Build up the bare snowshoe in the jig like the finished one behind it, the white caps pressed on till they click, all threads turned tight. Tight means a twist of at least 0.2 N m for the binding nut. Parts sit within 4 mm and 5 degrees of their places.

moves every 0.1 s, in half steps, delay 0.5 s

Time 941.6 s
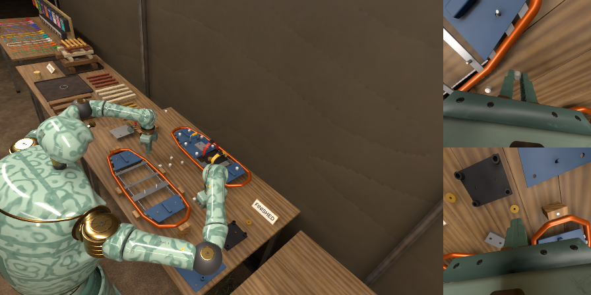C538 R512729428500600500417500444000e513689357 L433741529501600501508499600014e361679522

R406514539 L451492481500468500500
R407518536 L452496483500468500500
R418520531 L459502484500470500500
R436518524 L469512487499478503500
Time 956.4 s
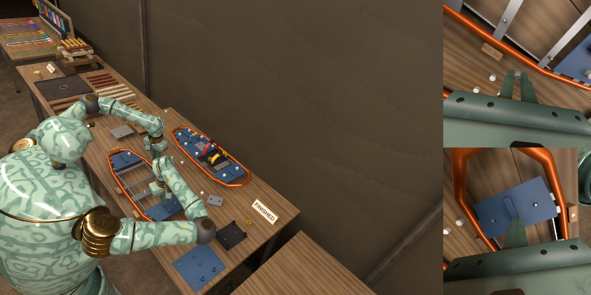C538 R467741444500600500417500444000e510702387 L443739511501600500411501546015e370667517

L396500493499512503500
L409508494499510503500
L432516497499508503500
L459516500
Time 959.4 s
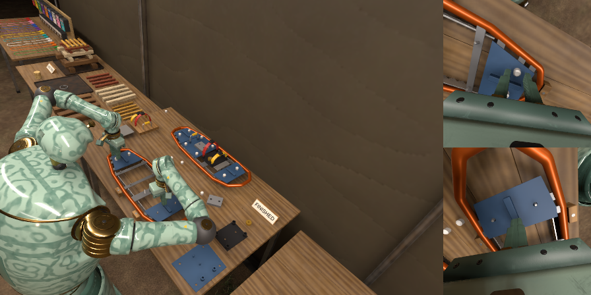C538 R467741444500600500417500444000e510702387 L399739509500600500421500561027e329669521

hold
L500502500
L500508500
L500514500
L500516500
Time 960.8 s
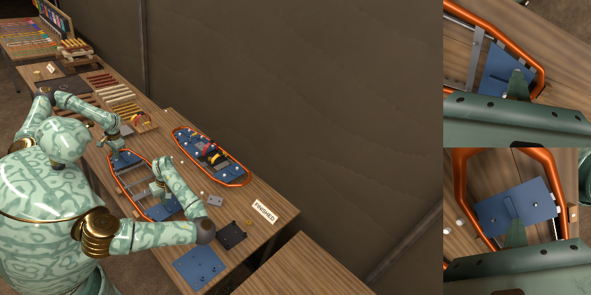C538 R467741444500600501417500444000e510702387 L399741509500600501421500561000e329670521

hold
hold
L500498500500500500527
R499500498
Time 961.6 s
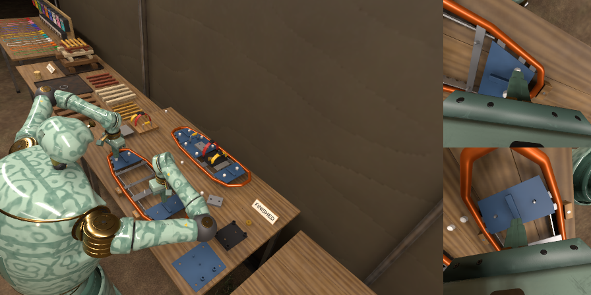C538 R467737444500600500417500444000e510699388 L399739509500600500421500561003e329669521

L500522500
L500518500
hold
hold
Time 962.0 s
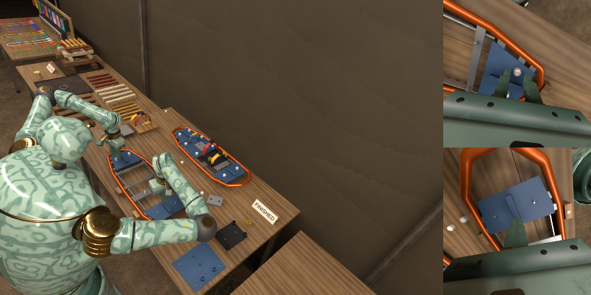C538 R467737444500600500417500444000e510699388 L399739509500600500421500561027e329669521

hold
L498500501500500500473
hold
hold
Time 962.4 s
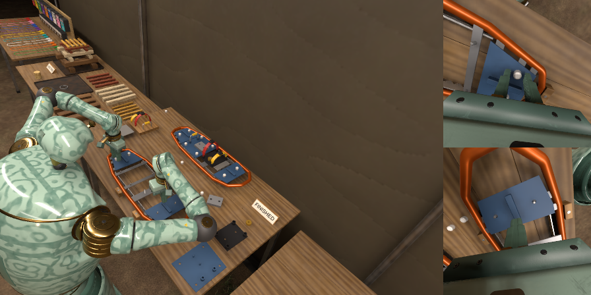C538 R467737444500600500417500444000e510699388 L399743509500600500421500561027e329671521

hold
L499498498
L499494498
L499492498
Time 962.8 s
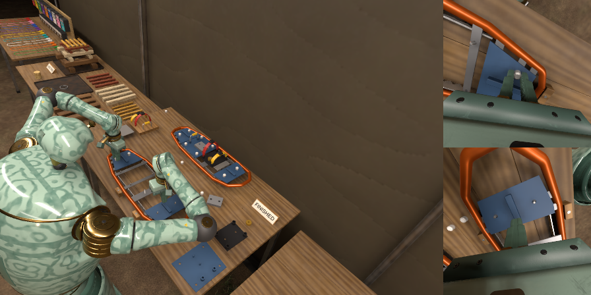C538 R467737444500600500417500444000e510699388 L399743509500600500421500561014e329671521

hold
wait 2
L500498500500500500540
L500498500500500500540
L499498498500500500540
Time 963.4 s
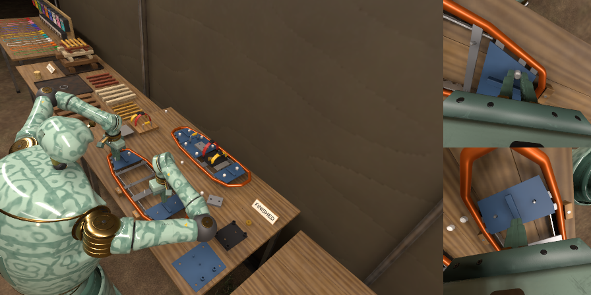C538 R467737444500600500417500444000e510699388 L399742509500600500421500561014e329670521

L499500498500500500540
L497500499500500500540
L498500501500500500520
hold
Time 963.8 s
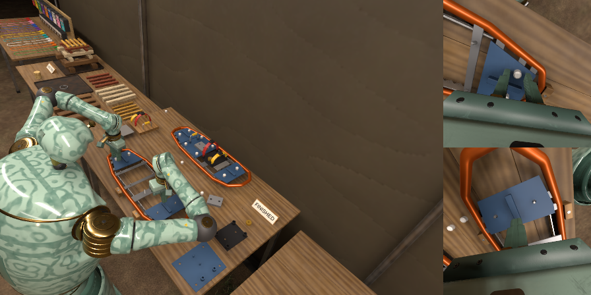C538 R467737444500600500417500444000e510699388 L399742509500600500421500561054e329670521

hold
R509496494 L499488503
R523488486 L498472512
R542480476 L496466532500502500500
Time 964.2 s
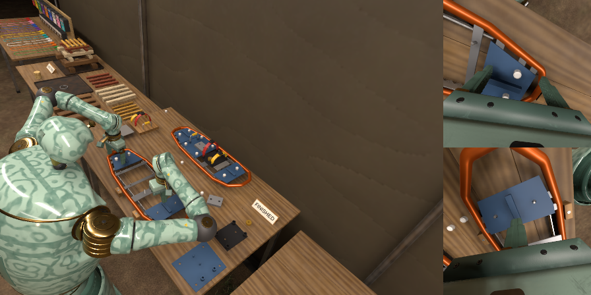C538 R467737444500600500417500444000e510699388 L399742509500600500421500561104e329670521

R561478469 L490476560500504500500
R576476463 L486490588500506500500
R586474456 L484498604500506500500
R591472452 L484502610500506500500e496510502
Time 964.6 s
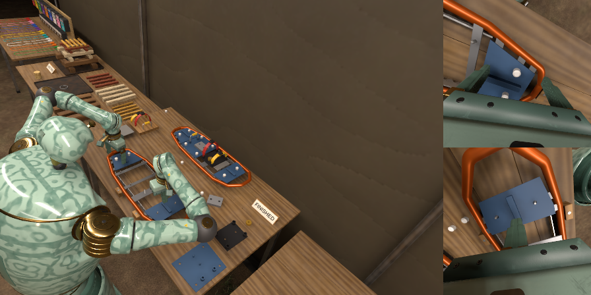C538 R469736443500600500417499444000e511699386 L399739511500600500421500561104e328669521

R591470452 L484506610502506499500
R591472454 L483510611502506499500
R591472454 L483512611503506501500
R580476459 L483512611503508501500
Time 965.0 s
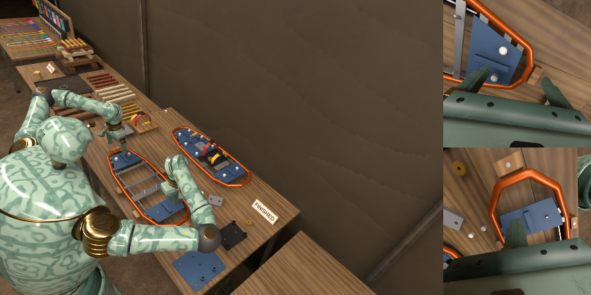C538 R485731436499600500417499444000e513694371 L396736527500600499424500564104e325671521

R564480465 L485514612502508499500
R538488478 L486512599502506499500
R516494491 L488510576503504501500
L492506549
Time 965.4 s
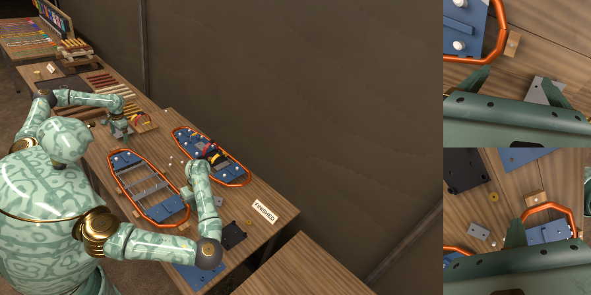C538 R504725427499600500417499444000e513688356 L393738551500600499426501568104e327674522

L498502520
hold
R499498498
hold
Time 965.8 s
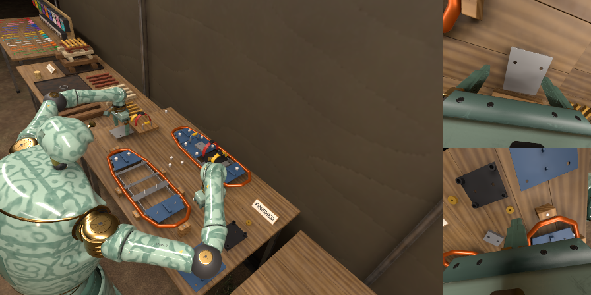C538 R514722422499600500417499444000e512686351 L390741571500600498430501571104e336678524

L500508500
L500522500501502497500
L498532501
L497532499
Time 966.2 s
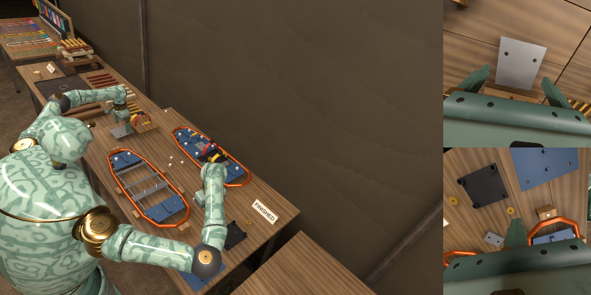C538 R514722422500600500417500444000e512686352 L389741574500600499430500571104e338679524

L499524498
hold
hold
hold
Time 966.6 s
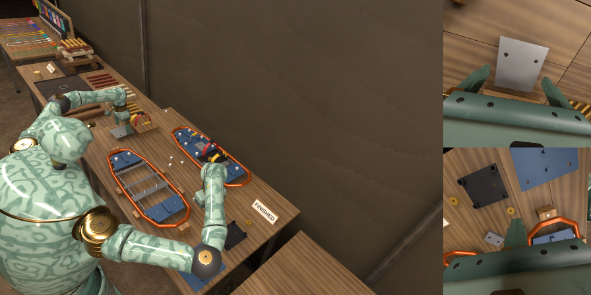C538 R514722422500600500417500444000e512686351 L389745574501600500430501572104e337681524

hold
hold
hold
hold
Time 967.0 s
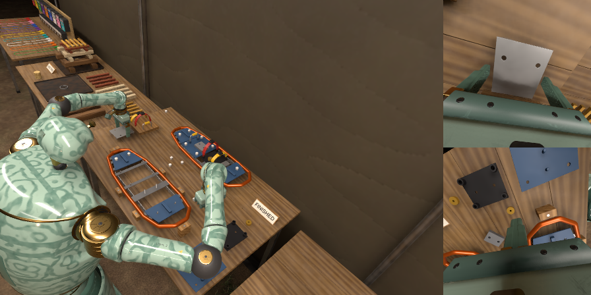C538 R514722422500600500417500444000e512686351 L389748574501600500430501572104e337682524

L499498498500500500460
L499498498500500500460
L499498498500500500460
L499498498500500500490
L499488498500500500490
L501468497500500500490
L508452484500506500500e494472496
L519446462500516500500e490466496
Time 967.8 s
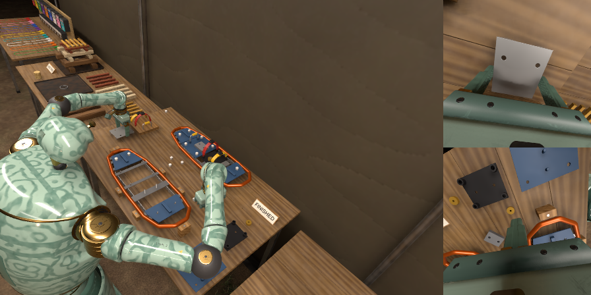C538 R514722422500600500417500444000e512686351 L389748574501600500430501572089e337682524

L532448440500524500500
L542452422500530500500
L547460414500534500500
L551470408498536501500
L552476405498538501500
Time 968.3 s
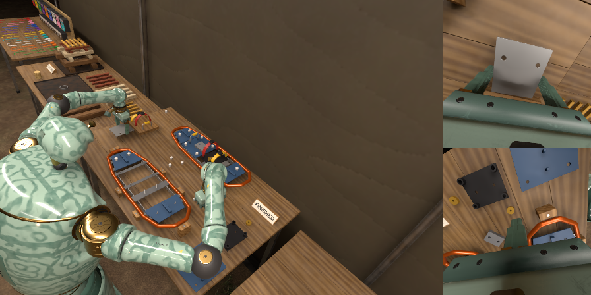C538 R514722422500600500417500444000e512686351 L391742572501600500433500574089e336678524

L552482405498538501500
L552486405500538500500
L553488407500538500500e536482498
L553492407498536501500e544482497
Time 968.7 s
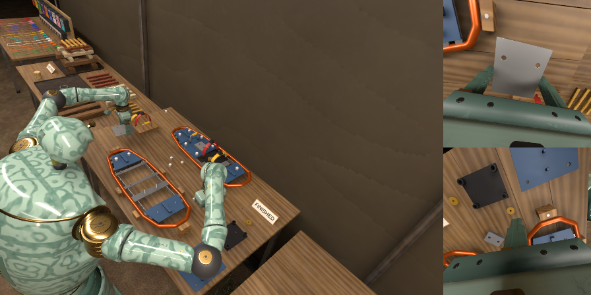C538 R514722422500600500417500444000e512686351 L399733555501600501451499587089e335673523

L552496405498536501500
L552496405499538498500
L550496406499538498500
L552496405497538499500
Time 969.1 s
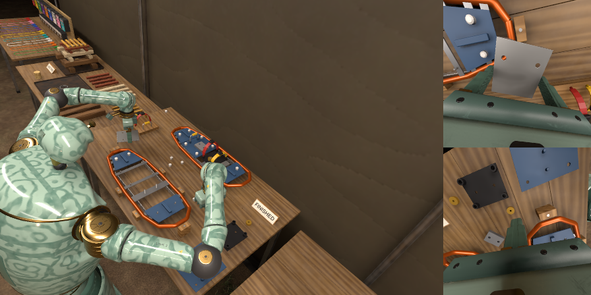C538 R514722422500600500417500444000e512686352 L411729536500600501477499597089e340670522

L552496405498536501500
L551496408500536500500
L551496408500536500500
L551496408499538498500
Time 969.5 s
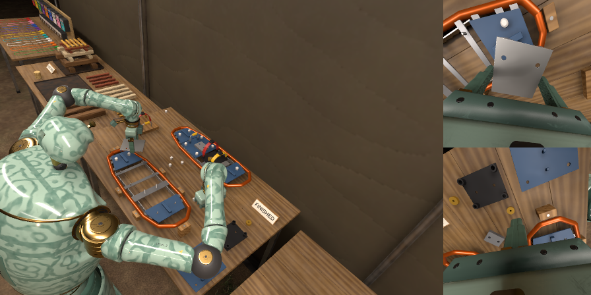C538 R514722422500600500417500444000e512686352 L422729516500600501504499600089e351667522

L551496408499538498500
L551496408499536498500
L551496408500536500500
L551498408500536500500
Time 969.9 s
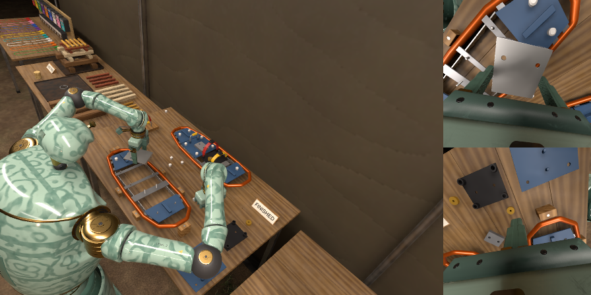C538 R514722422500600500417500444000e512686352 L433728497500600500531500595089e366666518

L551502408499536498500
L542512422499530498500
L524524453499518498500
L511526480499508498500
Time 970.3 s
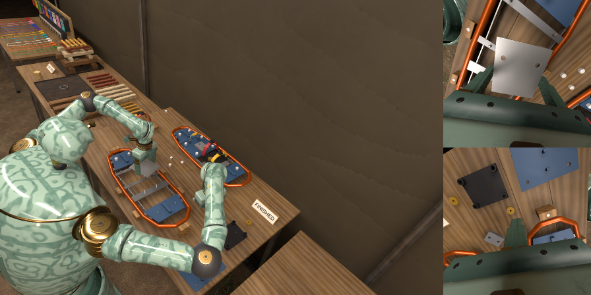C538 R514722422500600500417500444000e512686352 L444728477500600500555500583089e383666511

L502518495
L501506497500502500500
hold
hold
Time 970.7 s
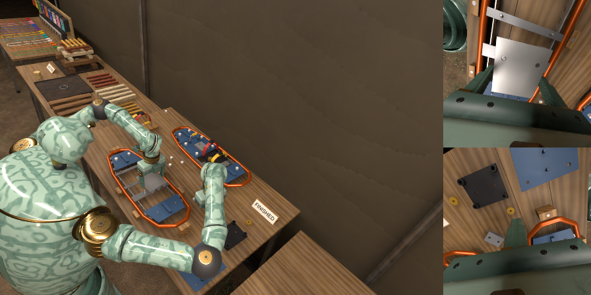C538 R514722422500600500417500444000e512686352 L454730460500600500573500568089e396669502

L498500501
hold
hold
hold
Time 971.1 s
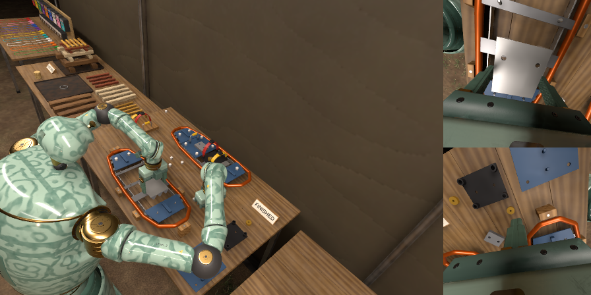C538 R514722422500600500417500444000e512686351 L455733458500600500575500566089e397671502

L498508501
L498518501
L497524499
L497524499501500502500
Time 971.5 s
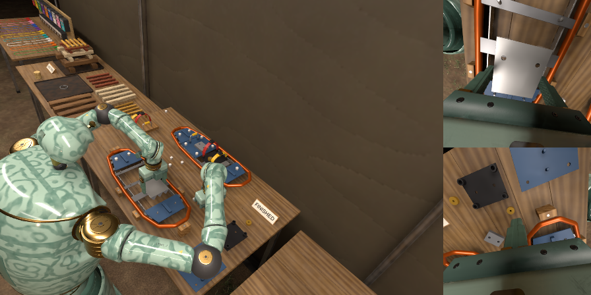C538 R514722422500600500417500444000e512686351 L455733458500600500575500566089e397671502

L499522498
L500518500
L500518500
L498520501
L497522499
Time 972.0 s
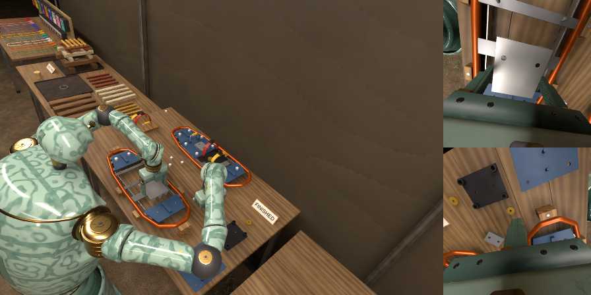C538 R514722422500600500417500444000e512686351 L454737458500600500575500566089e397674502

L499520498
L499512498
hold
hold
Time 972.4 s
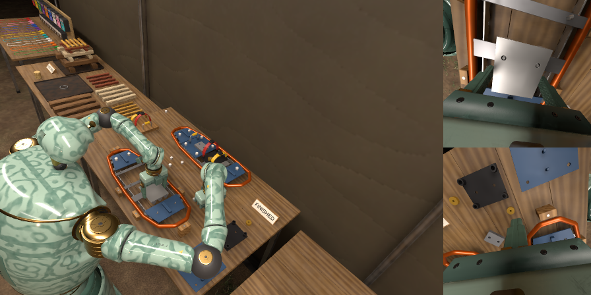C538 R514722422500600500417500444000e512686351 L455742458499600500575500566089e398677502

R498498501500500500540 L498500501500500500513
R500500500500500500540
R499500498500500500540
R499498498500500500540
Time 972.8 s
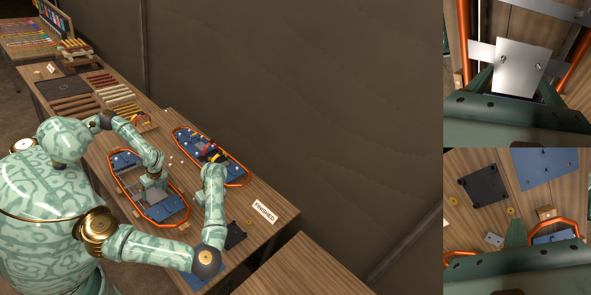C538 R514722422500600500417500444000e512686351 L455746458499600500575500566089e398679502

R497498499500500500540 L499498498
R498498501500500500540
R500500500500500500540
R500498500500500500540
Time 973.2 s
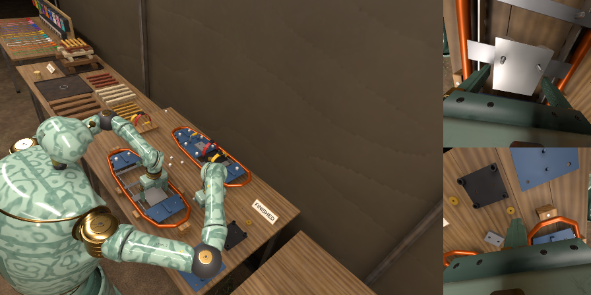C538 R514722422500600500417499444000e512686352 L454746458499600500575501566102e398679502

R499498498500500500528
hold
R499500498502498499500 L500496500
R506506500500486500500 L498478501
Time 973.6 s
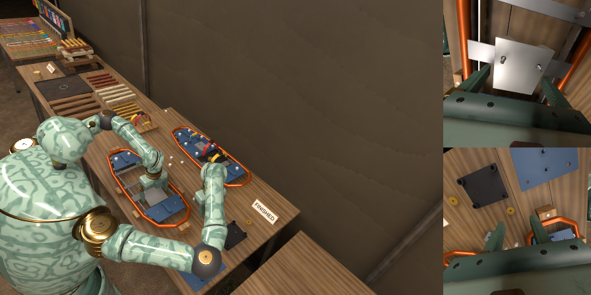C538 R514722422499600500417499444078e512686352 L454746458499600500575501566102e398679502

R516514498500470500500 L496460506
R524522496500454500500 L484448524
R532528493500442500500 L471446546
R536532494499432498500 L459456569
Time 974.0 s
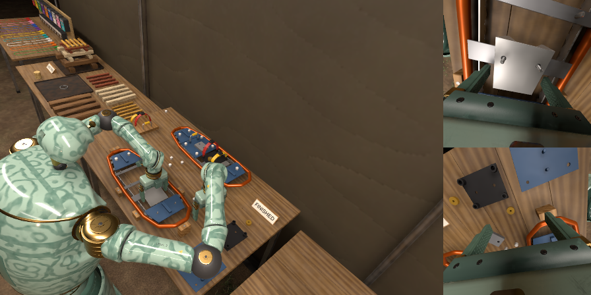C538 R514722422500600500418500443106e512686351 L454746458499600500575501566102e398679502

R541534494501424497500 L450470585500500500500
R543536493502422499500 L445480594
R543536493500422500500 L443484594
R545538493499420498500 L443488594
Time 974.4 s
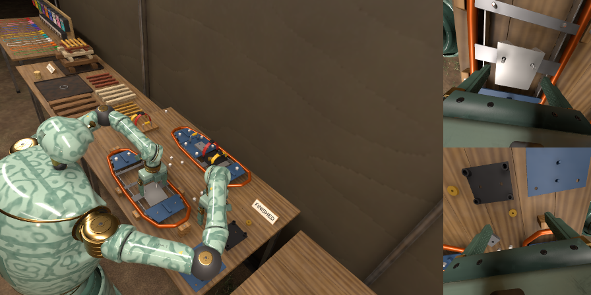C538 R519727421499600500439499421106e512687350 L451736463500600500575500566102e393673506

R543536493501420497500 L443488594
R543536493502422499500 L443488594
R542534492500424500500 L445486592
R535528495500438500500 L445488594
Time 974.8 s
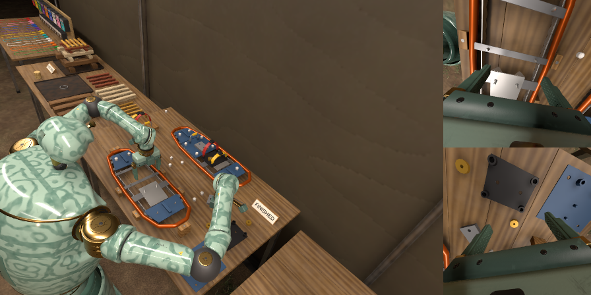C538 R528735420499600500491500400106e512688350 L441731482500600500575500566102e376671516

R524520496499454498500 L443488594
R512510497501476497500 L443488592500500500500
R504502498500492500500 L445486592
L445486594
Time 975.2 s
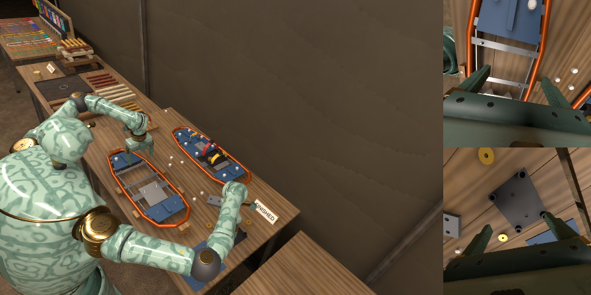C538 R538743419499600500546500411106e512689351 L429728502500600500575500566102e359673522

L445488594
L443488594
L446486589
L457488574
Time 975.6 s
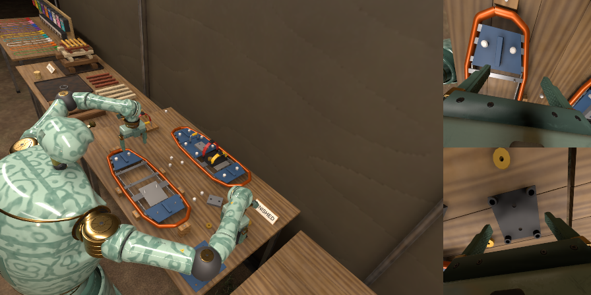C538 R541746418500600500564500423106e512690352 L417726522500600500575500566102e344675524

L468492554
L483496528
hold
hold
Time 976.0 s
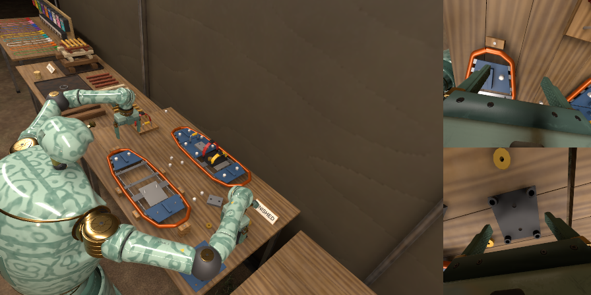C538 R541746419500600500564500423106e512690352 L405723542500600499575500566102e336677523

hold
R497516499502500499500
R498530496
R498530496
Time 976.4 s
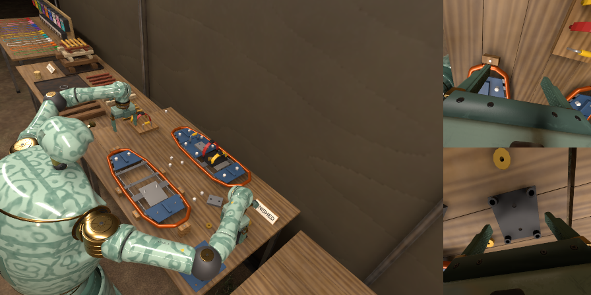C538 R541746419500600500564500423106e512690352 L401722549500600500575500566102e334677523

R499522498
hold
hold
hold
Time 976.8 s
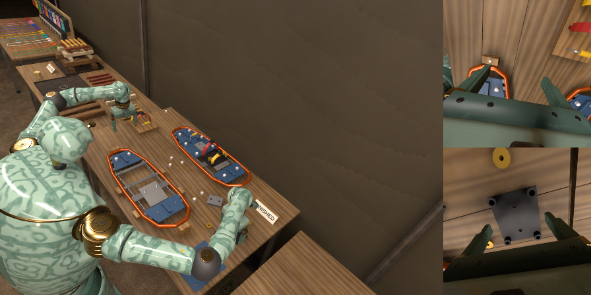C538 R541749418500600500564500423106e512691351 L401722549500600500575500566102e334677523

hold
R500500500499500498460
R500500500499500498460
R498500501500500500460
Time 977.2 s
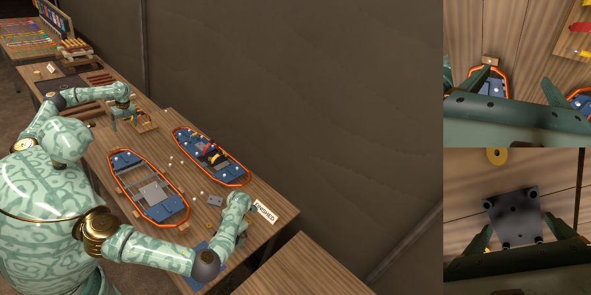C538 R541752418500600501564501423106e512692351 L401722549500600500575500566102e334677523

R499498498500500500490
R497496499500500500490
R496478502500500500490
R489460505
R471448514
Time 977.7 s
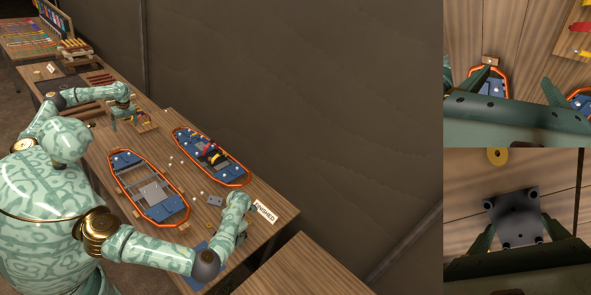C538 R541752418500600500564500423093e512692351 L401722549500600500575500566102e334677523

R450444525500498500500
R431444537
R418448542e504478520
R412452544
R409458546501498502500
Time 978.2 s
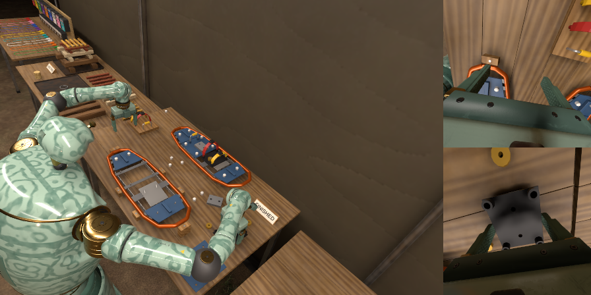C538 R539747419501600500564500423093e512690351 L401722549500600500575500566102e334677523

R406474549
R404488550
R402496551500498500500
R402498551
